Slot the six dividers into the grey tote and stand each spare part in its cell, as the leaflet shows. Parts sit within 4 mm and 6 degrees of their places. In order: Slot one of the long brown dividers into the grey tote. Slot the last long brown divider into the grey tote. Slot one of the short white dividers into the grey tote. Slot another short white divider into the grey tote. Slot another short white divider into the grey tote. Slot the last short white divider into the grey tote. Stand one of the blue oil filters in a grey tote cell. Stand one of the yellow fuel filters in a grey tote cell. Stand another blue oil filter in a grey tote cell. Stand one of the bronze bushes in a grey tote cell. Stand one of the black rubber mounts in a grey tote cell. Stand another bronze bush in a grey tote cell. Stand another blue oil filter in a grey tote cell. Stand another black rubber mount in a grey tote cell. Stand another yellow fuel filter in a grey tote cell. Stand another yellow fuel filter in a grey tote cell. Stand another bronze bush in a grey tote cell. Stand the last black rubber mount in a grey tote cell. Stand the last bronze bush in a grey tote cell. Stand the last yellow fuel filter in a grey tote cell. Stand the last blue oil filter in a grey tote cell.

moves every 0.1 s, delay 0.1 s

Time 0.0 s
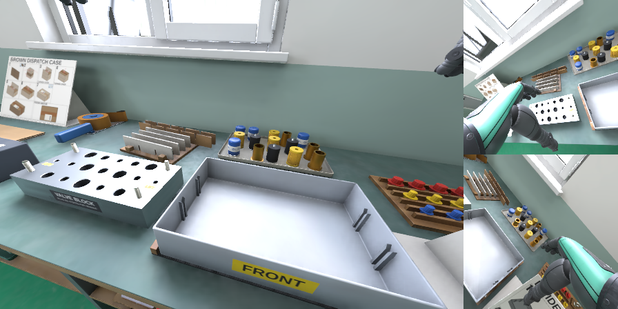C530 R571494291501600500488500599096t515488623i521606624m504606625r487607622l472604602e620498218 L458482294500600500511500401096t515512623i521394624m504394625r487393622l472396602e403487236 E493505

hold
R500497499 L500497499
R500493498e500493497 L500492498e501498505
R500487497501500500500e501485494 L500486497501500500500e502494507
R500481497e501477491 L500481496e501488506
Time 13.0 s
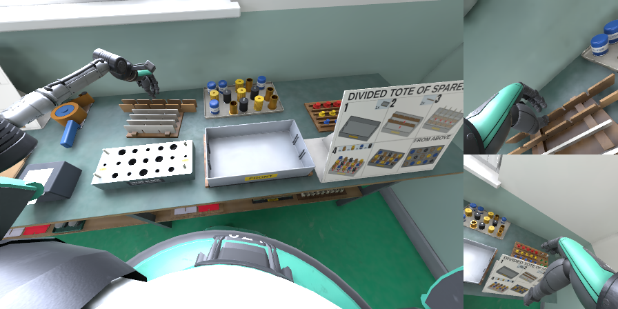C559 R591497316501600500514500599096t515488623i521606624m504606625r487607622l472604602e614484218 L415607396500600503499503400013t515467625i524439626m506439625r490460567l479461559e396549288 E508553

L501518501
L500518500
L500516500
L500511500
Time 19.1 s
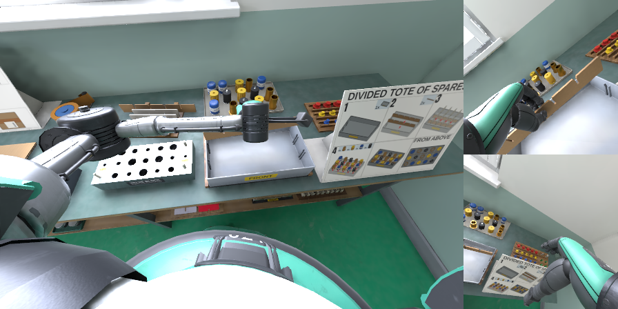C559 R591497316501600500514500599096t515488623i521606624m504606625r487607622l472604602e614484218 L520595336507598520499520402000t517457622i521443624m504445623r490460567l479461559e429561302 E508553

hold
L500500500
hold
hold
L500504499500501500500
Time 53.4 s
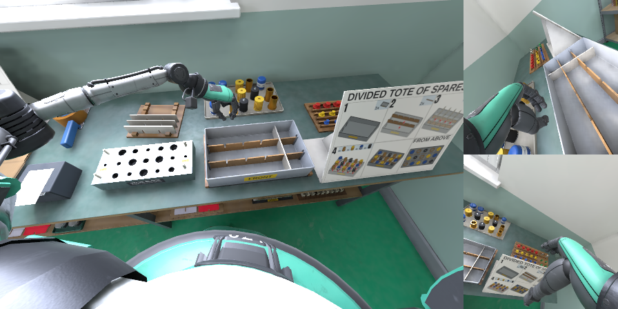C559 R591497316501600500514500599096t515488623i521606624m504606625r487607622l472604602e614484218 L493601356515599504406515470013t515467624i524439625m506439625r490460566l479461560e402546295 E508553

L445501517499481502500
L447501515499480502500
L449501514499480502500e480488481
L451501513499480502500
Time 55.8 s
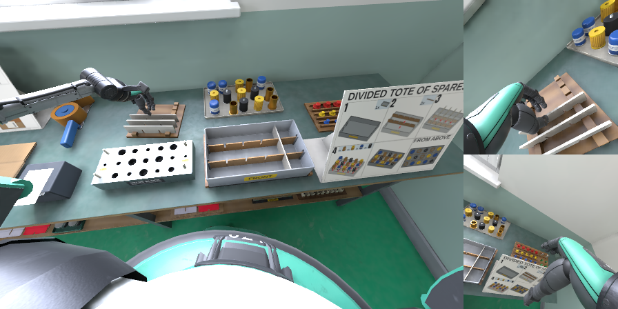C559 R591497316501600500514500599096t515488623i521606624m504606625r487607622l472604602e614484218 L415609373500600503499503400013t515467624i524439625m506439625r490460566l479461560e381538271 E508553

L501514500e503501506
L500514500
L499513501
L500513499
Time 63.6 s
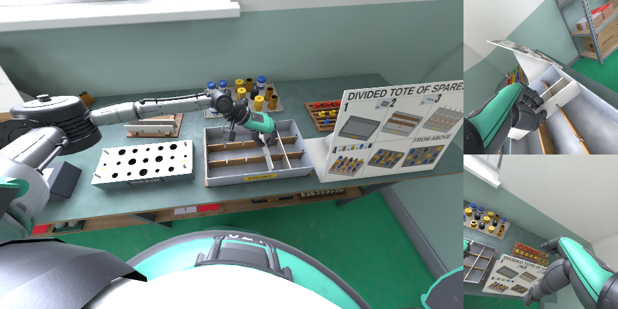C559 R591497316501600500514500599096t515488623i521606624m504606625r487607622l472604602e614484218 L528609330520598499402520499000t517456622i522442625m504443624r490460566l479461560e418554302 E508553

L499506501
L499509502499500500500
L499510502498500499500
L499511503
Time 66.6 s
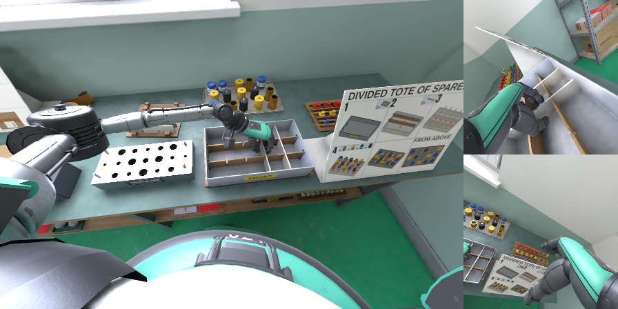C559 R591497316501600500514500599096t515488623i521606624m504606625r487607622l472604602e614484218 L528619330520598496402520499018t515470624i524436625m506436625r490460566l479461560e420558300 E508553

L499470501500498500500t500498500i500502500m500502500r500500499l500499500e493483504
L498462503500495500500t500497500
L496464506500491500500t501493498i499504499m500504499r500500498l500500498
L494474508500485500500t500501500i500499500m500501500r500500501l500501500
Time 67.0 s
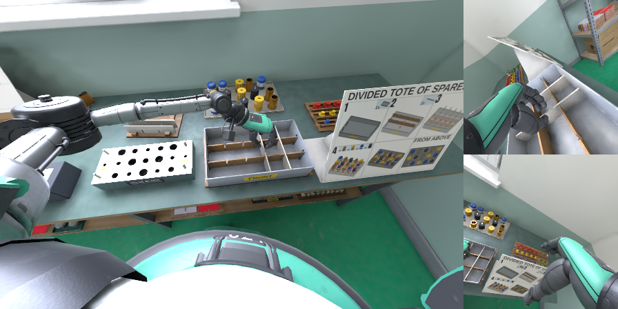C559 R591497316501600500514500599096t515488623i521606624m504606625r487607622l472604602e614484218 L527609331520598497402520496014t515467624i524438625m506438625r490460566l478461559e417553302 E508553

L492484510500481501500t500496499i500502500m500503499r500500499l501500499
L491489513500480501500t499504502i500499501m500498501r500500501l501500501
L490493515500480501500t500499500m500501500
L489496516500480500500t500504501m500498501r500500501l500500501
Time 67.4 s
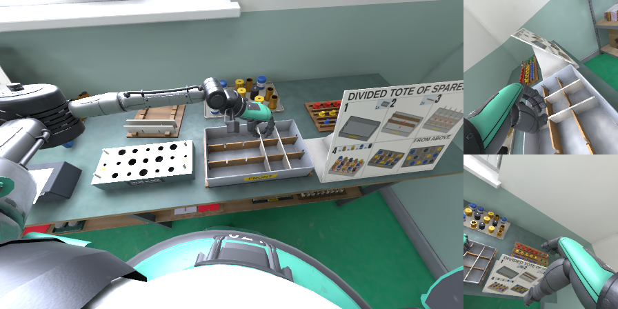C559 R591497316501600500514500599096t515488623i521606624m504606625r487607622l472604602e614484218 L525601334520598501405519476009t515464623i524439625m506441624r490460565l479461559e413547301 E508553

L489498516500480500500
L488500516500480501500
L487500516500480501500
L487500517500480501500
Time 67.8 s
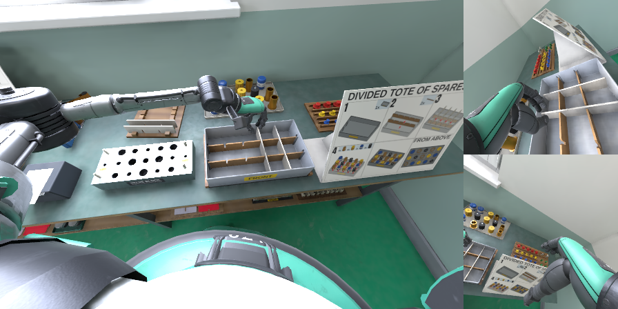C559 R591497316501600500514500599096t515488623i521606624m504606625r487607622l472604602e614484218 L520600342518598506417519448013t515467624i523439625m506439625r490460566l479461559e410548299 E508553

L487500517500480501500
L487501517500480501500e501502500
L486500517500480501500e501502500
L485500517500480501500
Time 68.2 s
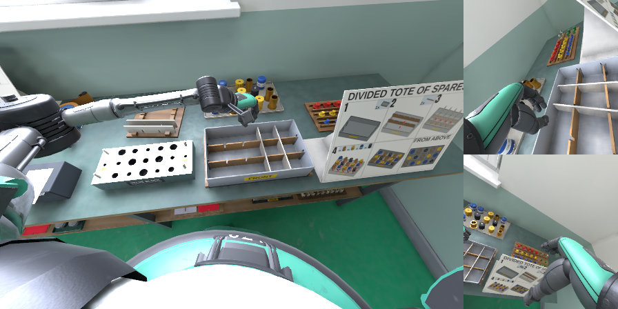C559 R591497316501600500514500599096t515488623i521606624m504606625r487607622l472604602e614484218 L515600348515598510432517429013t515467624i523439625m506439625r490460566l479461560e410550298 E508553

L484500516500481501500
L483500517500480501500
L482500517499480500500
L481501518499480500500
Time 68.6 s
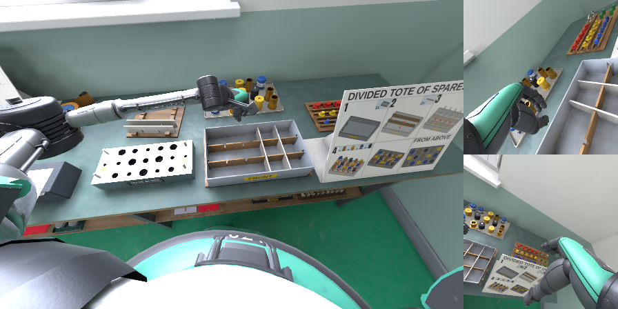C559 R591497316501600500514500599096t515488623i521606624m504606625r487607622l472604602e614484218 L507600356510599513457516411013t515467624i523439625m506439625r490460566l479461560e410552298 E508553

L480501518499481501500
L478501517499481501500
L475500517499480501500e502498502
L473500518499480501500e502497502
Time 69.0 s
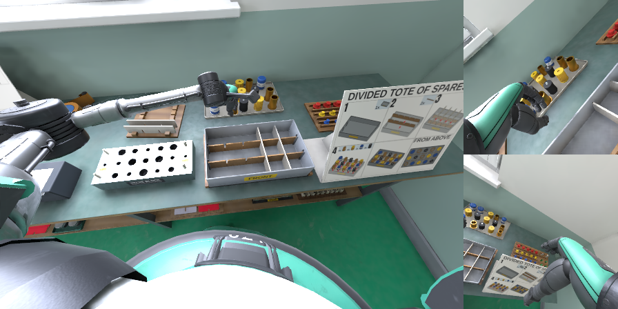C559 R591497316501600500514500599096t515488623i521606624m504606625r487607622l472604602e614484218 L499601363506599514483515403013t515467624i523439625m506439625r490460566l479461560e412553299 E508553

L470500518499480501500e500497501
L466501517499480501500
L459501516499480501500
L452501516498481500500
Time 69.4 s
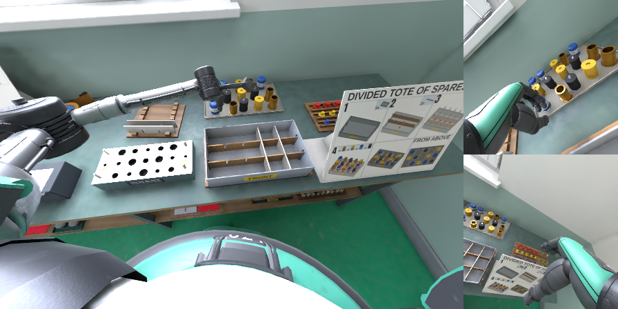C559 R591497316501600500514500599096t515488623i521606624m504606625r487607622l472604602e614484218 L487601370502599513511513401013t515467624i523439625m506439625r490460566l479461560e412553299 E508553

L447501513498484500500
L443501509498487500500e477492488
L442500504498491500500e472489484
L442500499498496500500e469488479
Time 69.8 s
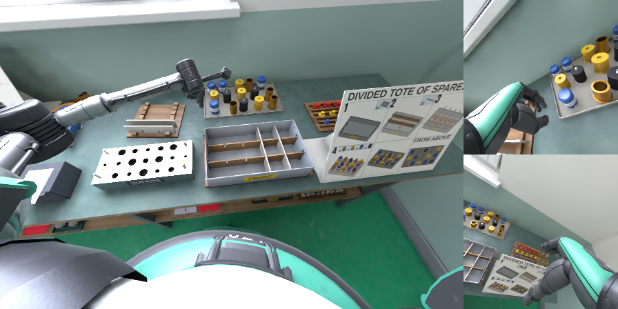C559 R591497316501600500514500599096t515488623i521606624m504606625r487607622l472604602e614484218 L466602376499599510533510406013t515467624i523439625m506439625r490460566l479461560e405551295 E508553

L443501494498501500500
L443501490498506500500
L444501486497510500500
L444500484497514501500
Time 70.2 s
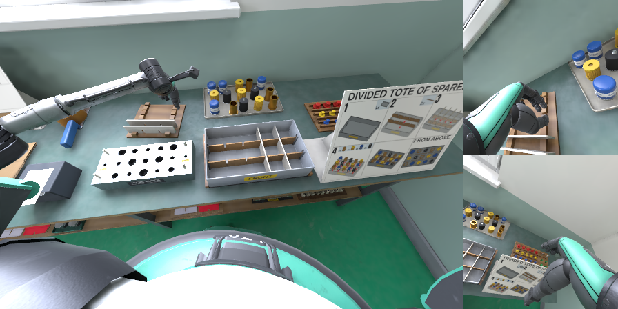C559 R591497316501600500514500599096t515488623i521606624m504606625r487607622l472604602e614484218 L442602374499600507534507406013t515467624i523439625m506439625r490460566l479461560e391546284 E508553

L447503482498516501500
L451506482498518500500
L463511485498517499500
L478515492499513500500
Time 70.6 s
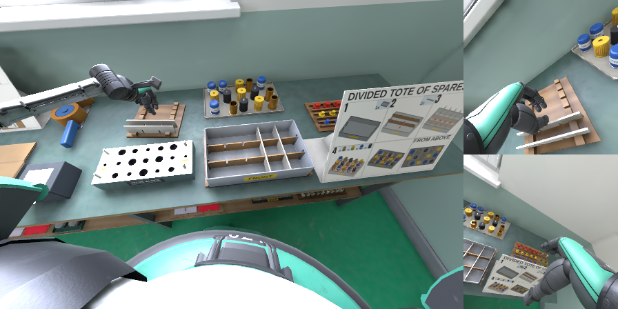C559 R591497316501600500514500599096t515488623i521606624m504606625r487607622l472604602e614484218 L421604367499600505513505401013t515467624i523439625m506439625r490460566l479461560e380538268 E508553

L492515497500508500500
L499509499500504500500
hold
L500499500
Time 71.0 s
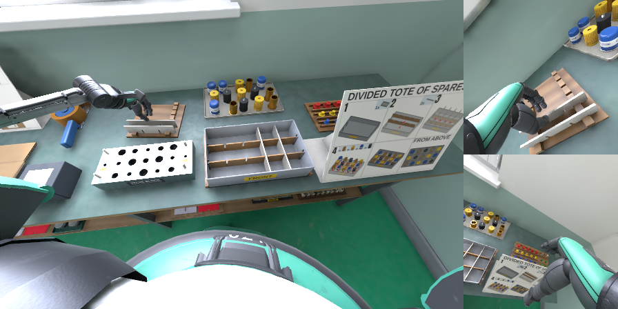C559 R591497316501600500514500599096t515488623i521606624m504606625r487607622l472604602e614484218 L415609364500600504499504400013t515467624i523439625m506439625r490460566l479461560e378537264 E508553

hold
hold
L501505501
L501511502499500500500
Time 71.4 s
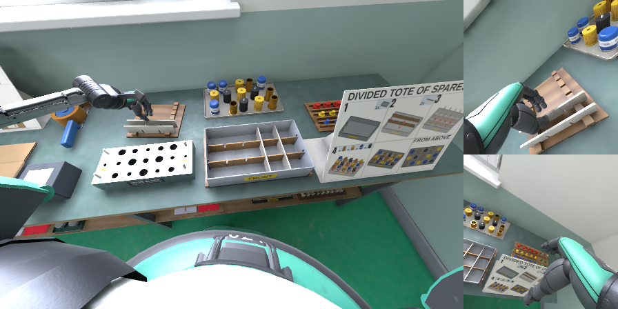C559 R591497316501600500514500599096t515488623i521606624m504606625r487607622l472604602e614484218 L415609365500600504499504400013t515467624i523439625m506439625r490460566l479461560e378537264 E508553

L501515501
L500514501
L500514500
L500513499
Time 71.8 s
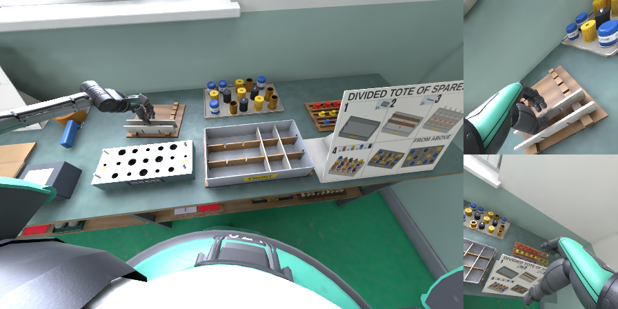C559 R591497316501600500514500599096t515488623i521606624m504606625r487607622l472604602e614484218 L415614365500600503499503400013t515467624i523439625m506439625r490460566l479461560e379539266 E508553

L500508499
hold
hold
hold
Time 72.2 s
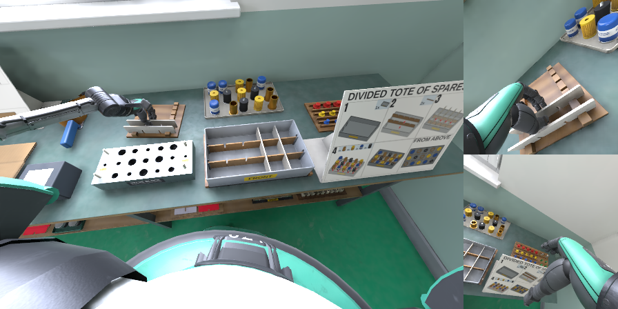C559 R591497316501600500514500599096t515488623i521606624m504606625r487607622l472604602e614484218 L415617365500600503499503400013t515467624i523439625m506439625r490460566l479461560e379540267 E508553

Lt501487497i498507498m499507497
Lt502484495
Lt502485495i498507498m499507497
Lt503485493i499507497m499507496
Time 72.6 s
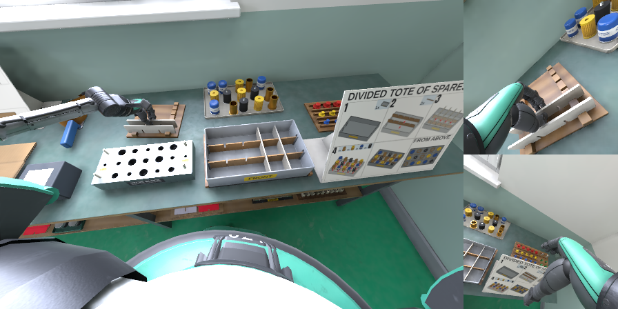C559 R591497316501600500514500599096t515488623i521606624m504606625r487607622l472604602e614484218 L415617365500600503499503400001t516459623i522443624m505443624r490460566l479461560e379540267 E508553

Lt503483492
hold
hold
hold
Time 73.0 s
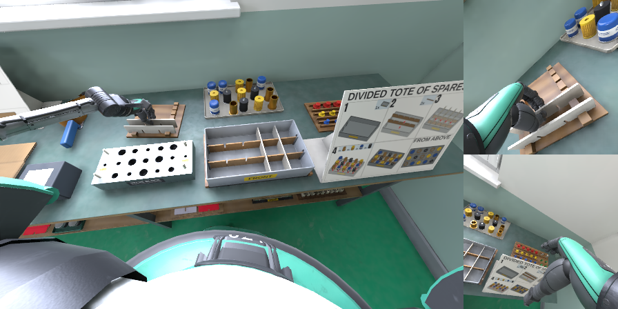C559 R591497316501600500514500599096t515488623i521606624m504606625r487607622l472604602e614484218 L415617365500600503499503400000t516457622i521443624m504443623r490460566l479461560e379540267 E508553

Lt502485493
hold
hold
L500492500501500500500
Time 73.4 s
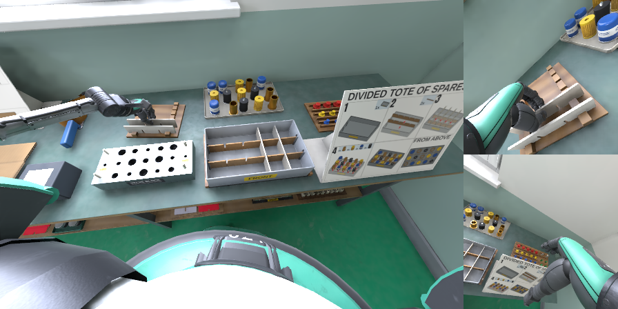C559 R591497316501600500514500599096t515488623i521606624m504606625r487607622l472604602e614484218 L415617365500600503499503400000t516457622i521443624m504443623r490460566l479461560e379540267 E508553

L500484500503502499500
L500480500508505499500
L500478499511508498500
L500471497510508498500
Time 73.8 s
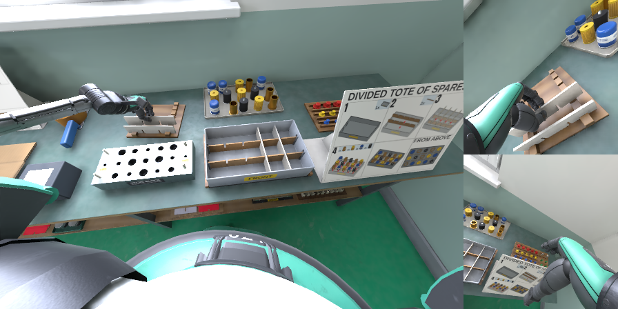C559 R591497316501600500514500599096t515488623i521606624m504606625r487607622l472604602e614484218 L415612365501600508496508400000t516457621i521443624m504444623r490460566l479461560e378537264 E508553

L500463498508506499500
L500464499
L500472500
L500485500
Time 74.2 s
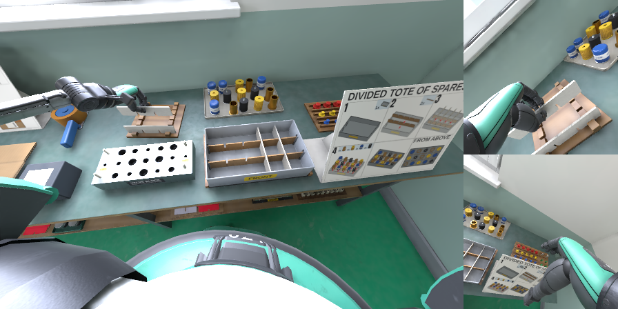C559 R591497316501600500514500599096t515488623i521606624m504606625r487607622l472604602e614484218 L415599365503598520488520403000t516457621i521442624m504444623r490460566l479461560e375532258 E508553

L500495500
L500499500
hold
L502499500500501499500
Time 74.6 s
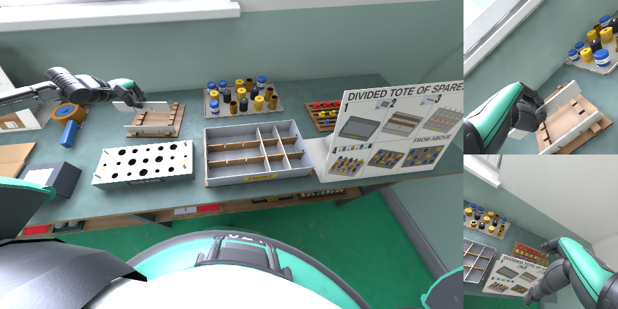C559 R591497316501600500514500599096t515488623i521606624m504606625r487607622l472604602e614484218 L415595365504598519488520403000t516457621i521442624m504444623r490460566l479461560e375531257 E508553

L509497500500504499500
L519494500500508499500
L533495499500513499500
L544498498499516498500
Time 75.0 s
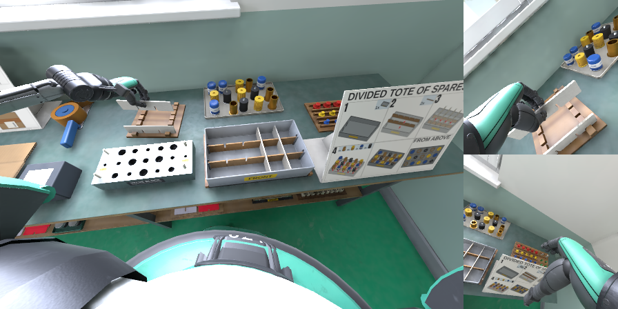C559 R591497316501600500514500599096t515488623i521606624m504606625r487607622l472604602e614484218 L420594365506598519481520404000t516457621i521442624m504444623r490460566l479461560e375531258 E508553

L548500497499518498500
L548499496499519498500
L547499494500519498500e507507517
L546499492499519498500
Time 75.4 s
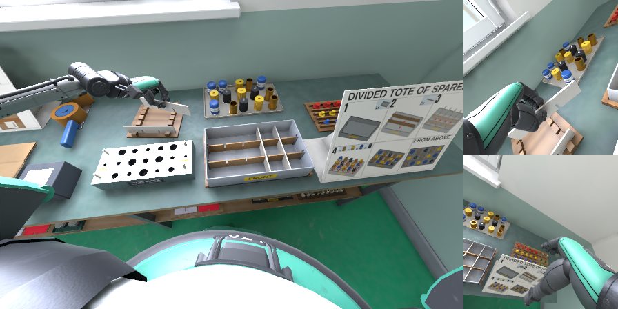C559 R591497316501600500514500599096t515488623i521606624m504606625r487607622l472604602e614484218 L440593363513598515457519412000t516457621i521442624m504444623r490460566l479461560e377535263 E508553

L545499491499519498500
L544500489499518498500
L543500488499518498500
L542500486498519498500
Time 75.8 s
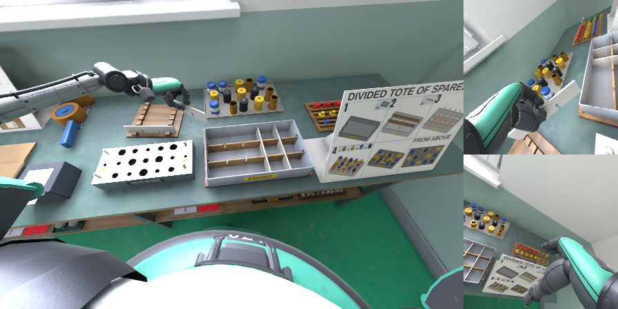C559 R591497316501600500514500599096t515488623i521606624m504606625r487607622l472604602e614484218 L458593359518598510436520425000t516457621i521442624m504444623r490460566l479461560e381538270 E508553

L541500485498519498500
L541500483498519499500
L541500481498519499500e514508519
L540499480498518499500
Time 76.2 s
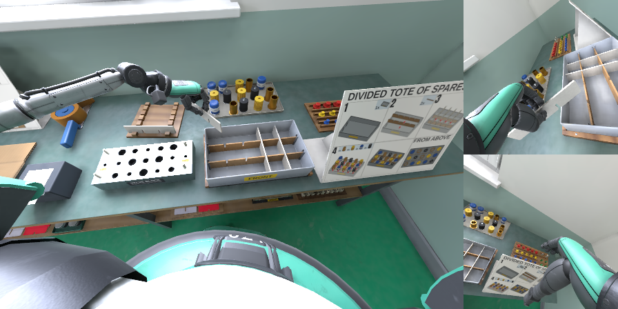C559 R591497316501600500514500599096t515488623i521606624m504606625r487607622l472604602e614484218 L475593353522598502419519445000t516457621i521442624m504444623r490460566l479461560e386543278 E508553

L540499478498518499500
L540499477498519499500
L540500475498519499500
L539500473498518499500
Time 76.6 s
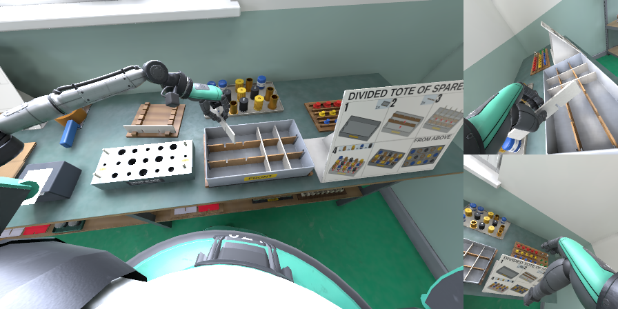C559 R591497316501600500514500599096t515488623i521606624m504606625r487607622l472604602e614484218 L492593343522597494407519467000t516457621i521442624m504444623r490460566l479461560e392546286 E508553

L539500470498518499500
L537500470498518499500e522506517
L528503476499514500500
L518506484499510500500
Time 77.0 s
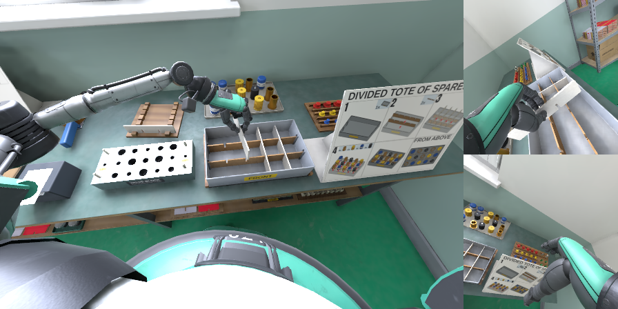C559 R591497316501600500514500599096t515488623i521606624m504606625r487607622l472604602e614484218 L507593331521597486402520491000t516457621i521442624m504444623r490460566l479461560e401550293 E508553

L508506492
hold
L500500500
hold
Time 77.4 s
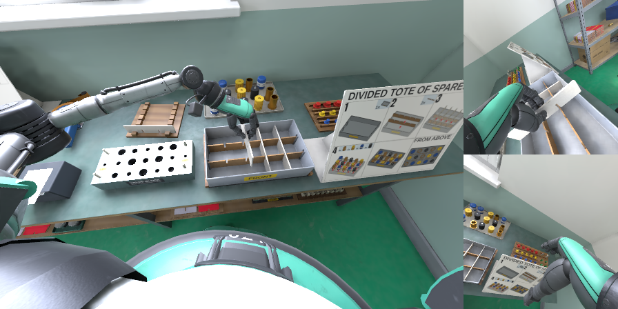C559 R591497316501600500514500599096t515488623i521606624m504606625r487607622l472604602e614484218 L511595328520597484402519497000t516457621i521442624m504444623r490460566l479461560e405551295 E508553

L500500500
L501505501
L501510501500501499500
L501513500
L500513500
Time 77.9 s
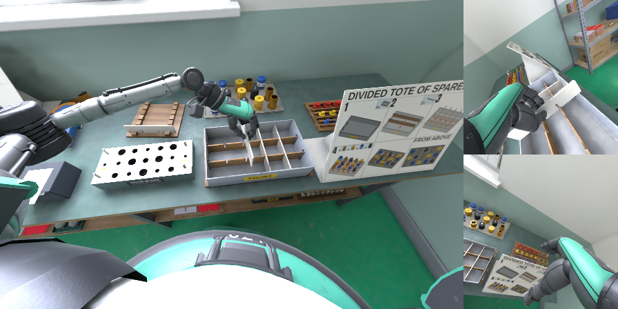C559 R591497316501600500514500599096t515488623i521606624m504606625r487607622l472604602e614484218 L511597328520597484402520497000t516457621i521442624m504444623r490460566l479461560e405553295 E508553

L500513499
L500513499
L500511500
L500508501
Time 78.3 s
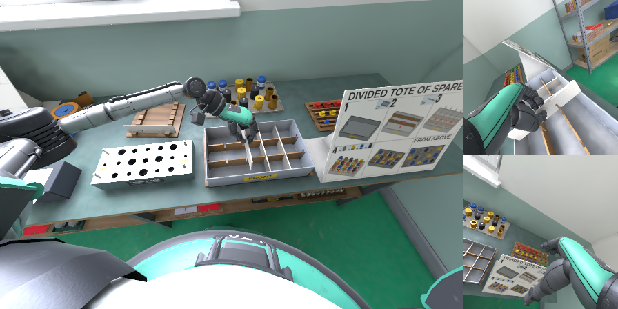C559 R591497316501600500514500599096t515488623i521606624m504606625r487607622l472604602e614484218 L511602328520597484402520498000t516457621i521442624m504444623r490460566l479461560e406555294 E508553

L500505501502500500500
L500504501503500500500
L499505500507500501500
L499507499509499501500
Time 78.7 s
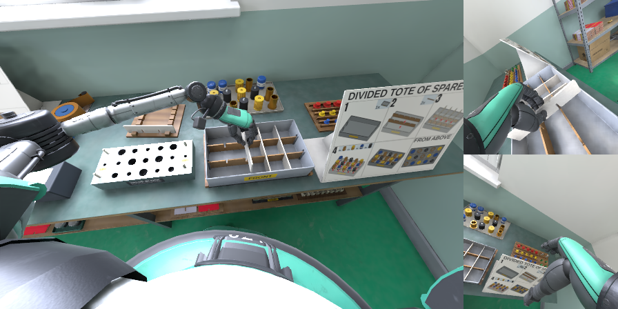C559 R591497316501600500514500599096t515488623i521606624m504606625r487607622l472604602e614484218 L511605328520597486402520498000t517457621i521442624m504444623r490460566l479461560e406556294 E508553

L500508499510499501500
L500507500508500501500
L500504500505500501500
L499501501
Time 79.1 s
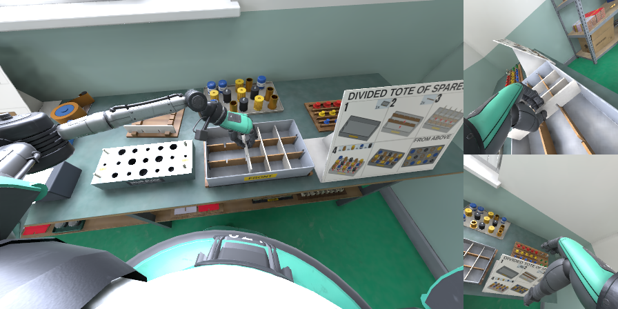C559 R591497316501600500514500599096t515488623i521606624m504606625r487607622l472604602e614484218 L511608328519598498402519500000t517457621i521442624m504444623r490460566l479461560e405556293 E508553

hold
hold
L499502501
L499505501
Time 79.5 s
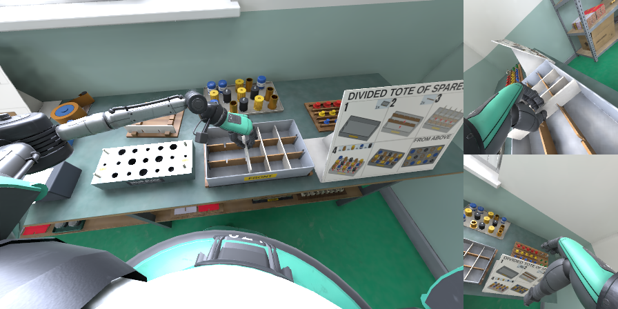C559 R591497316501600500514500599096t515488623i521606624m504606625r487607622l472604602e614484218 L511609328518598500402518500000t517457621i521442624m504444623r490460566l479461560e404556293 E508553

L499509501499500500500
L499510502
L499511503499500500500
L499511502499500500500
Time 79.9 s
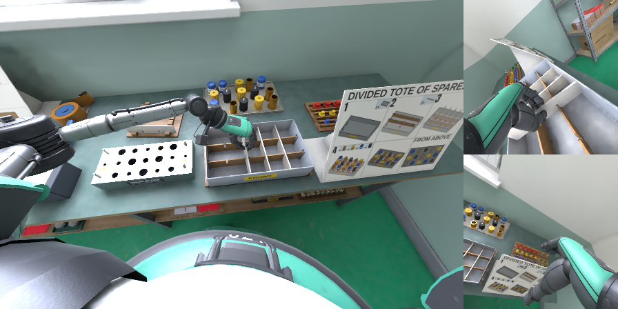C559 R591497316501600500514500599096t515488623i521606624m504606625r487607622l472604602e614484218 L511611328518598499402518501000t517457621i522442624m504444623r490460566l479461560e405557292 E508553

L500511502
L500510502
L500510501e503500501
L499509500
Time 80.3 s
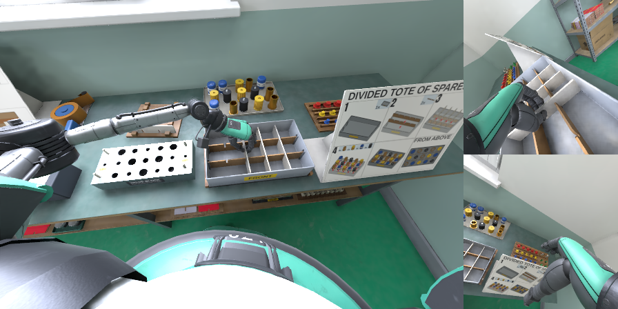C559 R591497316501600500514500599096t515488623i521606624m504606625r487607622l472604602e614484218 L511615328518598498402519501000t517456621i521442624m504444623r490460566l479461560e406559292 E508553

L499506500
hold
L500501501
hold
Lt501489495i499506498m500505498
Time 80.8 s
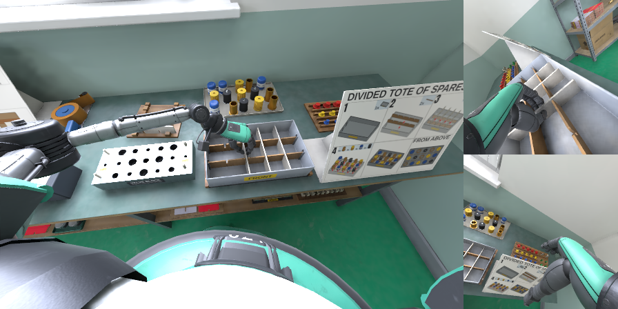C559 R591497316501600500514500599096t515488623i521606624m504606625r487607622l472604602e614484218 L511618328519598498402519501000t517456621i521442624m504444623r490460566l479461560e406559292 E508553

Lt500496498i500502499m500502499
Lt500501500i500499500m500499500
Lt500501500i500499500
Lt500502500i500498500m500498500
Lt500502500i500498500m500498500
Lm500498500
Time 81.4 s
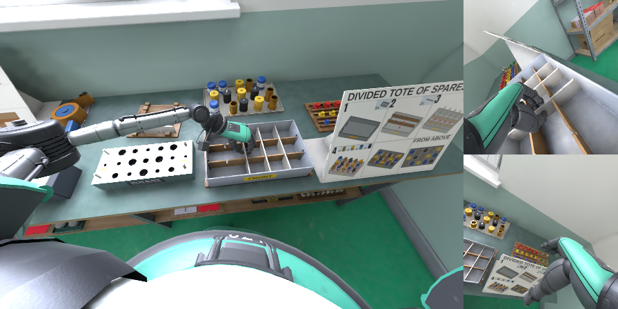C559 R591497316501600500514500599096t515488623i521606624m504606625r487607622l472604602e614484218 L511619328518598498402518500003t518459621i521440624m504442623r490460566l479461560e406559292 E508553

Lt499504501
Lt498507502i501499500m501498501
Lt498508502i502499501m502497502
Lt498507502i502498501m502497502
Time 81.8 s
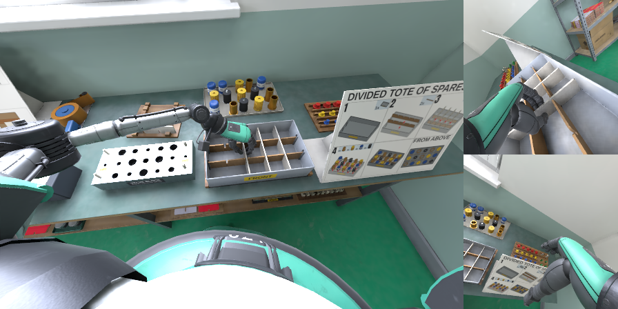C559 R591497316501600500514500599096t515488623i521606624m504606625r487607622l472604602e614484218 L511619328518598498402518500010t516464623i522438624m504440623r490460566l479461560e406559292 E508553

Lm501497501
hold
L500498500t500499500i500503500m500502500
L500487500t500496499i500502499m500502499
L500475500t500498500i500502500m500501500
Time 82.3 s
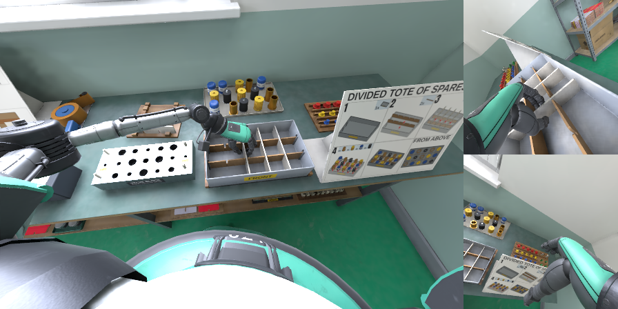C559 R591497316501600500514500599096t515488623i521606624m504606625r487607622l472604602e614484218 L511619328518598498402518501017t515469624i524437625m506437625r490460566l479461560e406559292 E508553

L498465503500496500500t500497500i500501500m500501500
L496463505499492501500t501492498i499504499m500503499r500499498l500500498
L495470508499487501500t500501500i500501500m500501500r500500501l501500500
L493480511500482501500r500500501l500500501
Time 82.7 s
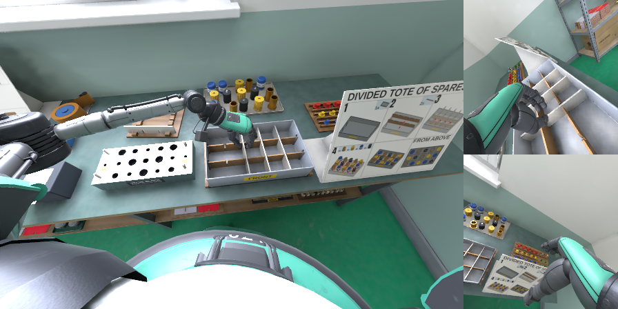C559 R591497316501600500514500599096t515488623i521606624m504606625r487607622l472604602e614484218 L510606329518598499402518495010t515464624i523440625m506439624r490460566l479461559e403555292 E508553

L491488514500480501500i501498501r500500501l500500501
L489493516500480500500
L489496517500480500500
L489498518500480501500
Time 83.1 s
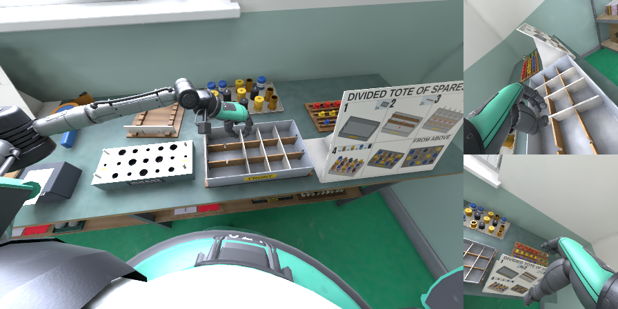C559 R591497316501600500514500599096t515488623i521606624m504606625r487607622l472604602e614484218 L506600335517599503406517470013t515467624i524440625m506439625r490460566l479461560e399551291 E508553

L488499518500479501500
L487501518500479501500e497499498
L486501518500480501500
L486500518500480501500
